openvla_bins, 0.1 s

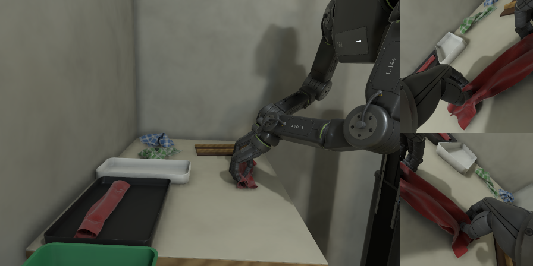R 164 106 1091, -1 98 20, -99 -4 14, 1, tips 14 37 101, 18 50 104, 3 51 104, -11 48 103, -23 49 92. L 135 141 937, 0 96 27, 99 4 -14, 0, tips 13 -36 102, 17 -49 104, 4 -49 104, -11 -48 103, -23 -47 92. Base. Camera 373, 2 -97 -24

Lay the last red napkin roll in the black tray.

128 126 128 128 128 128 0 128 128 128 128 128 128 128 128 128 128 128 128 128 128 128 128 126 128 128 128 128 0 128 128 128 128 128 128 128 128 128 128 128 128 128 128 128 128 128 128
